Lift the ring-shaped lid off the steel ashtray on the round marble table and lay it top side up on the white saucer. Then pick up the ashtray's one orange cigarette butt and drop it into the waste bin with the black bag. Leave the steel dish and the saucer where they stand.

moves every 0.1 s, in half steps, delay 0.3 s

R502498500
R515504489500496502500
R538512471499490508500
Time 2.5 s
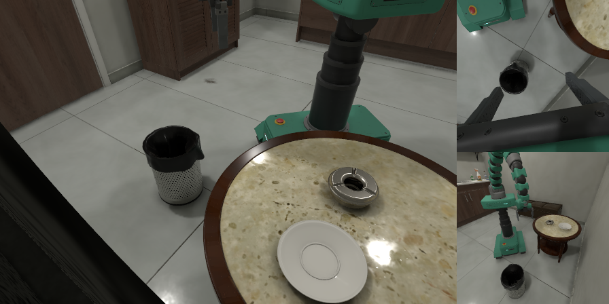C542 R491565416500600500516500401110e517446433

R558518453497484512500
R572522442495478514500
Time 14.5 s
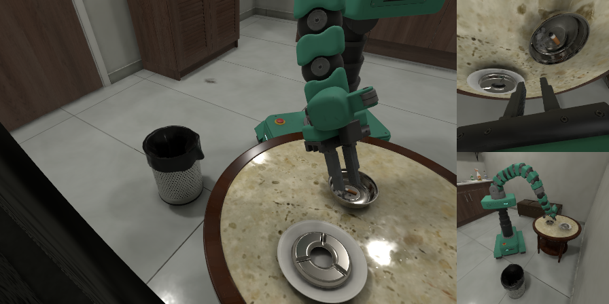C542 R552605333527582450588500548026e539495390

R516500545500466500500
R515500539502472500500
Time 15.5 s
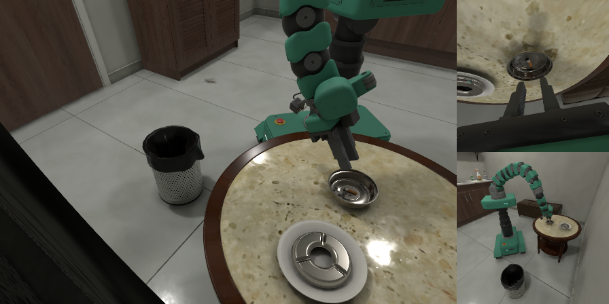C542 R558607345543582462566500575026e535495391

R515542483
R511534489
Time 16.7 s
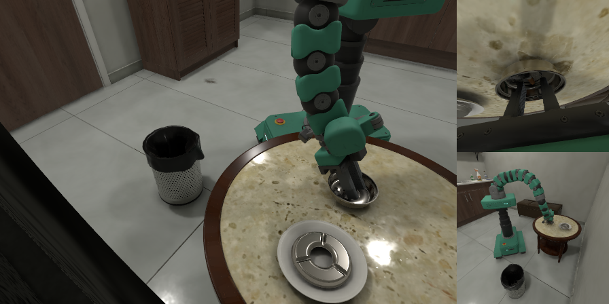C542 R564622340543582462566500575023e541510385

hold
R500496500500500500496
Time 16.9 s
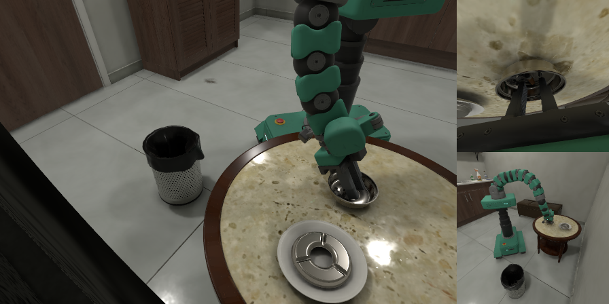C542 R564622340543582462566500575022e541510385

hold
R500498500500500500496
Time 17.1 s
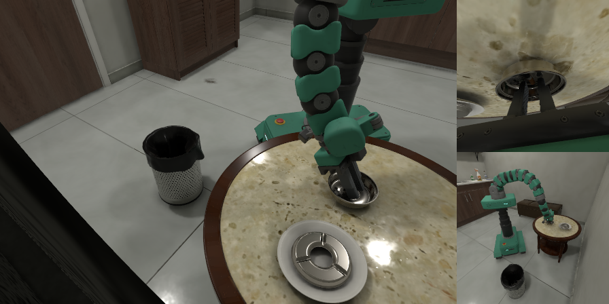C542 R563622340543582462566500575018e541510385

hold
R502498500500500500497
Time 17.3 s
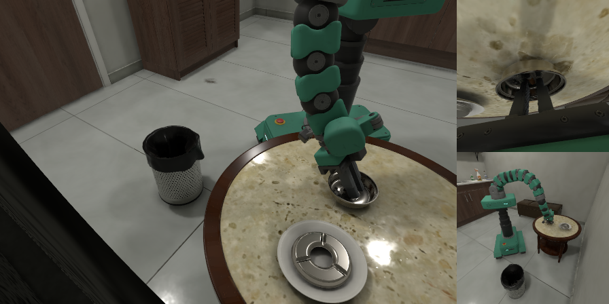C542 R563622340543582463566500575014e541510385

hold
hold
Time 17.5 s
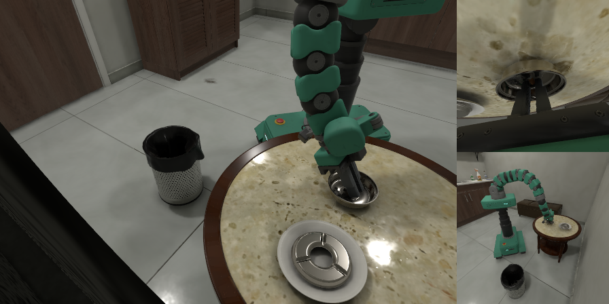C542 R563622340543582463566500575010e541510385

hold
R500498500500500500497
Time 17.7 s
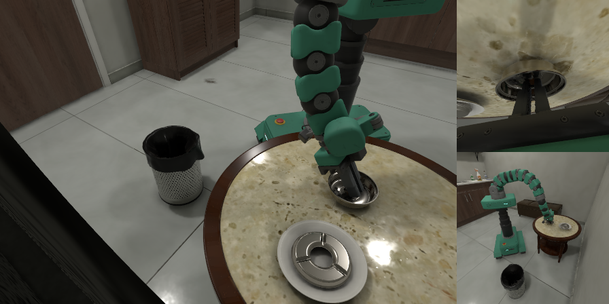C542 R564622339543582463566500575008e541510385

hold
R496482502
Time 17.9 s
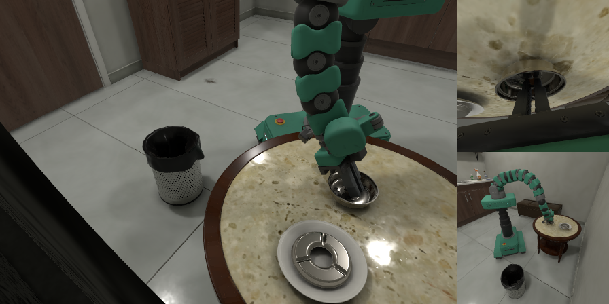C542 R564622339543582463566500575008e541510385

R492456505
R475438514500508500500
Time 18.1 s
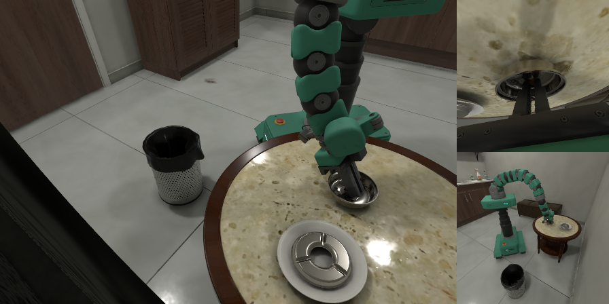C542 R564622339543582463566500575007e541510385

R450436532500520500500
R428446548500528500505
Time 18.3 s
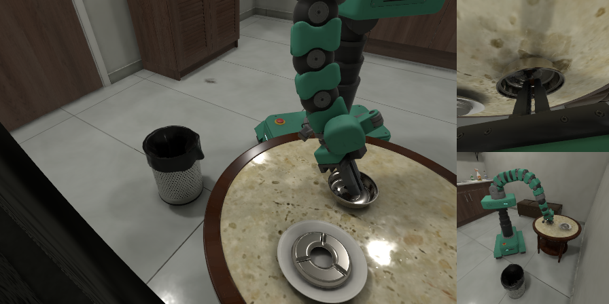C542 R563619340543582462566500575008e541509385

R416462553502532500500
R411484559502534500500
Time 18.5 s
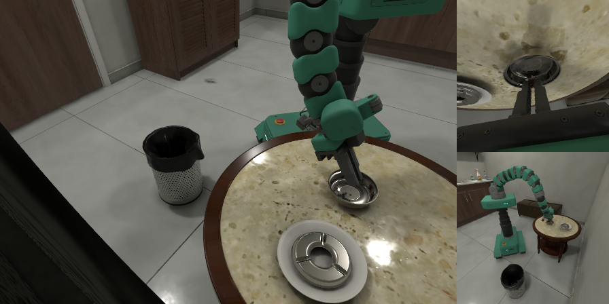C542 R557611343539582459572501570008e536499391

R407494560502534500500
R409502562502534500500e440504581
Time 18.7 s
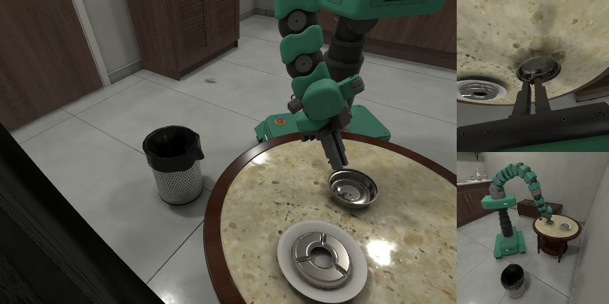C542 R548606349534582454580500560008e528494400

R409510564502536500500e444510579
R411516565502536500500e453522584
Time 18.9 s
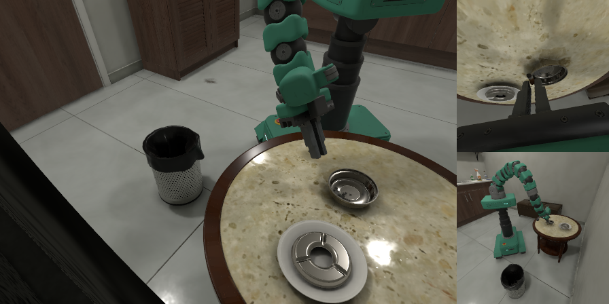C542 R541605354530582451585501552008e525494405

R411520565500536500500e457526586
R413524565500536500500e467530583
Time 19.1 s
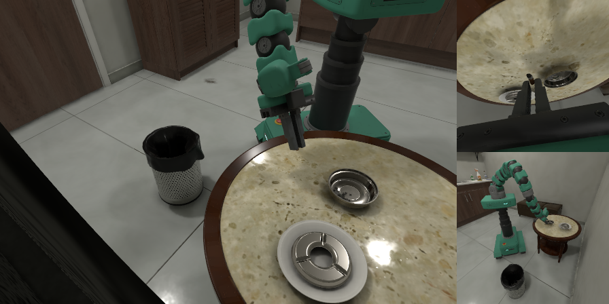C542 R531606360523582448591500541008e518494414

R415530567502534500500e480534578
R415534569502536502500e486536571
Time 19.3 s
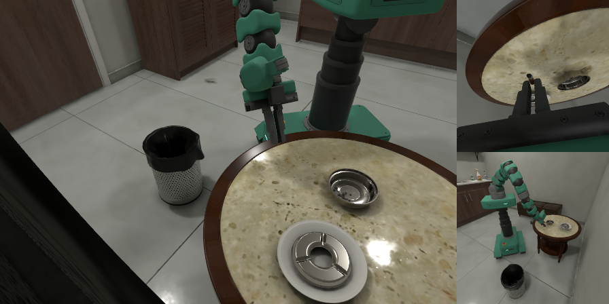C542 R519608369514582444597500524008e510498429

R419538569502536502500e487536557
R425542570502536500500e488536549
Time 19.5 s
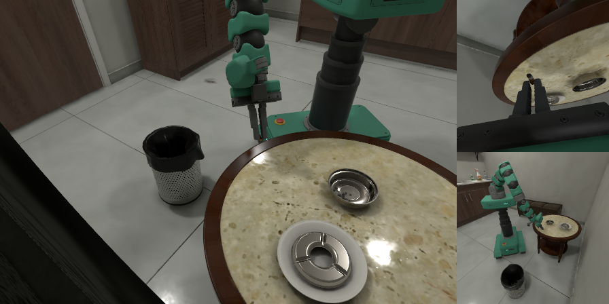C542 R512611375509582443599499515008e509499433

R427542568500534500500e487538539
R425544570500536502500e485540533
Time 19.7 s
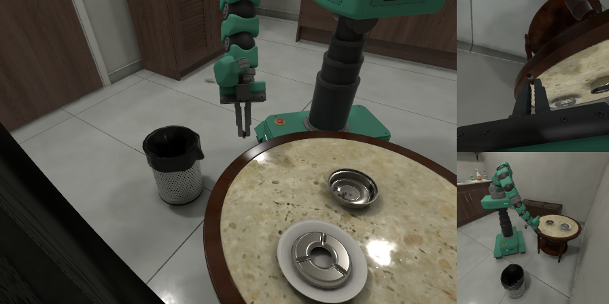C542 R500616385499582443600500498008e506505444

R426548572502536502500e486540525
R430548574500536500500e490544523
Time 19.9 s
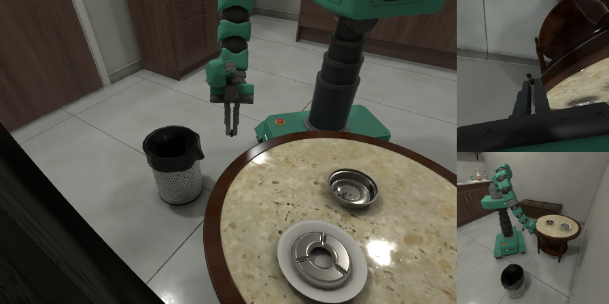C542 R492621392492582443599499485008e504509449

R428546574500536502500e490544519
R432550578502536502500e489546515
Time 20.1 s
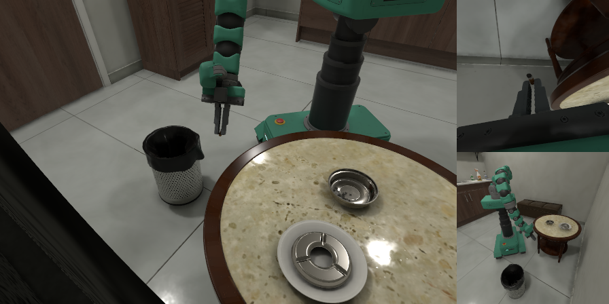C542 R485626401484582445596499472008e502513452

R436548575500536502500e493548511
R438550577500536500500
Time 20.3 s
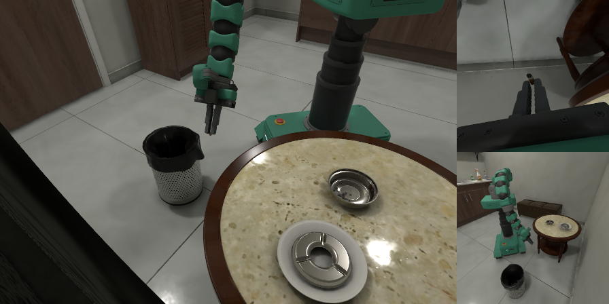C542 R477632409477582448591499459008e500518454

R438550579500536500500
R438550577502536502500
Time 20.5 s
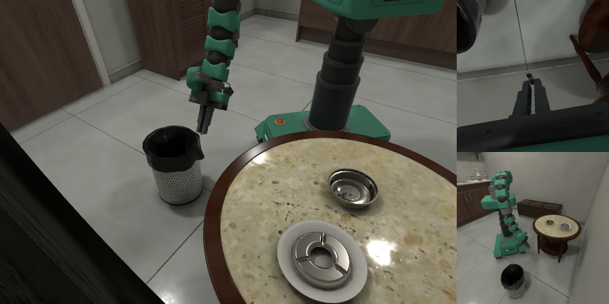C542 R470638418470582451585499447008e499523456

R440550579502536502500
R444548579502534502500e496558502
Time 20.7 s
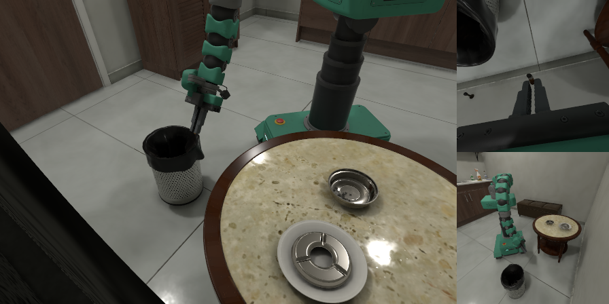C542 R465642424466582454579499439008e498526456

R444548577500532502500
R454546570500522502500
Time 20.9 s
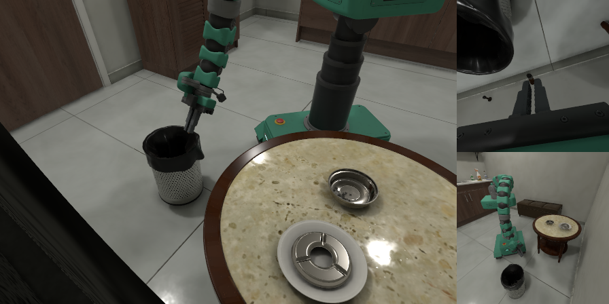C542 R457649435459582461568499427008e497535457

R459538558500510502500
R468532547e481540534
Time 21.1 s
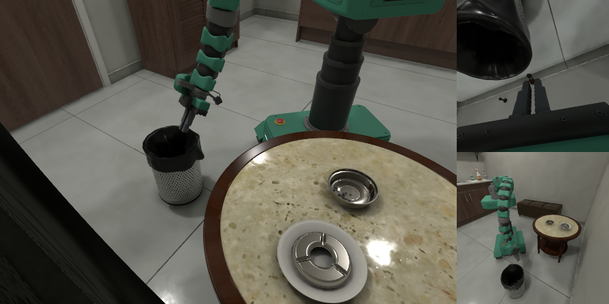C542 R452653442455582465561500421008e497539458

R475524536
R482514522
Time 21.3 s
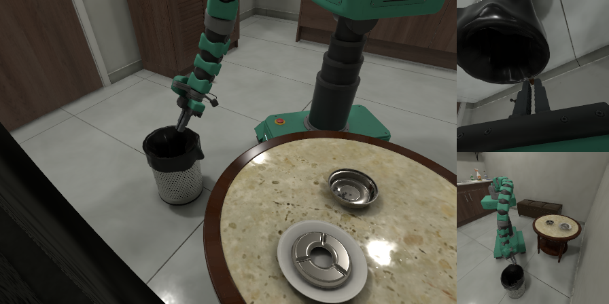C542 R446660451453582468555500417008e494548462

hold
R502500502
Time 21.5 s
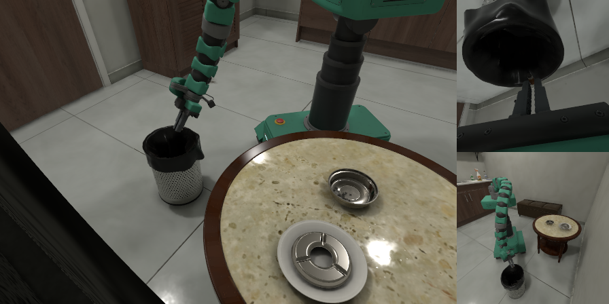C542 R444662454452582468555500416008e493550464

hold
hold
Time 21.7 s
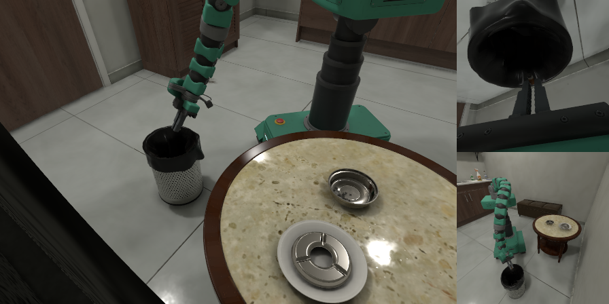C542 R442664456452582468555500416008e492552466

R502496498500500500523
hold
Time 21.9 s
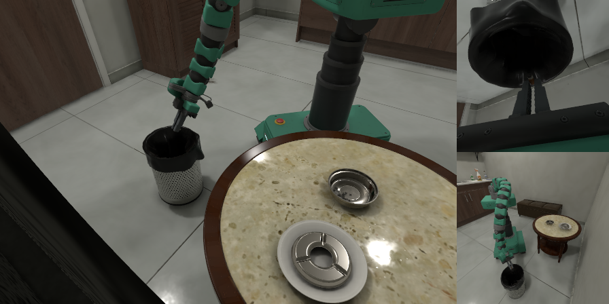C542 R442664456452582468555500416008e492552466

R500498500
hold
hold
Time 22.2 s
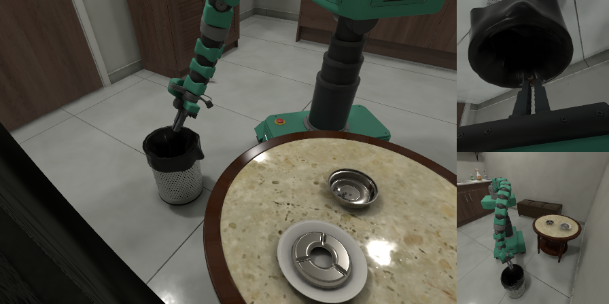C542 R442664456452582468555500416008e492552466

hold
R506484503500500500540
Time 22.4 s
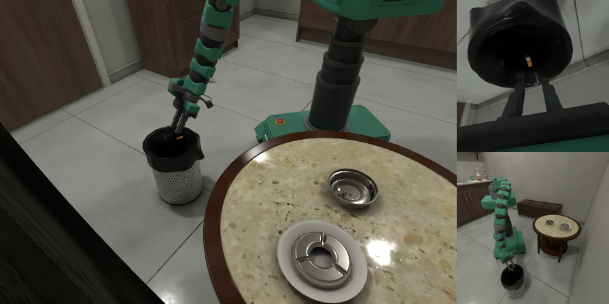C542 R442664456452582468555500416031e492552466

R515460511500500500540
R523438516500500500521
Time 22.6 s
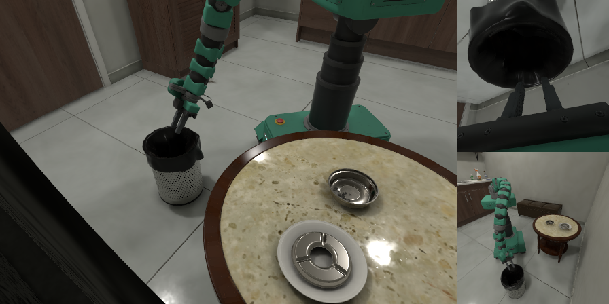C542 R442664456452582468555500416031e492552466

R526426518
R530424518e508418550
